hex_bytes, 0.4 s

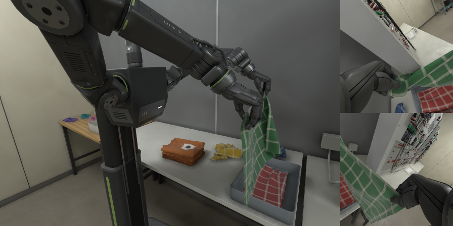R 197 144 407, 14 98 14, 93 -9 -35, 0, tips 15 37 104, 18 45 106, 4 39 106, -11 39 102, -23 40 92. L 393 131 699, 10 100 -1, -90 9 43, 0, tips 12 -40 104, 18 -48 107, 2 -40 107, -11 -38 102, -23 -40 91. Base. Camera 547, -2 25 97, 100 6 0

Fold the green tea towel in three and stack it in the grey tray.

81080A7D28057C57F4FFF8008008008008008008008008008008008008008008007EF8038177FD83D7F2FFF800800800800800800800800800800800800800800800800800800
